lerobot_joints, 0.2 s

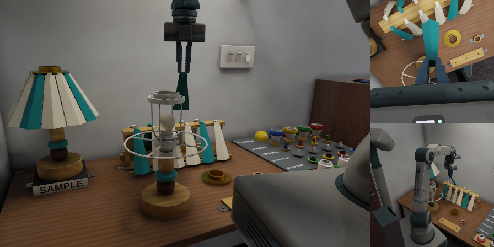R joints -43 25 -21 91 9 65 26, 526 237 1117, 2 0 -100, -11 -99 0, 11. Torso joints 569. Base. Camera -206 389 1157, 94 -21 -26, -21 -98 2
{"j1.pos": -43.0, "j2.pos": 24.7, "j3.pos": -21.3, "j4.pos": 91.4, "j5.pos": 8.9, "j6.pos": 64.8, "j7.pos": 26.3, "grip.pos": 10, "t1.pos": 569.3, "forward.pos": 0.0, "left.pos": 0.0, "turn_left.pos": 0.0}

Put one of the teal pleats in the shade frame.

{"j1.pos": -49.8, "j2.pos": 20.1, "j3.pos": -21.5, "j4.pos": 97.3, "j5.pos": 7.2, "j6.pos": 63.3, "j7.pos": 38.0, "grip.pos": 9, "t1.pos": 569.3, "forward.pos": 0.0, "left.pos": 0.0, "turn_left.pos": 0.0}
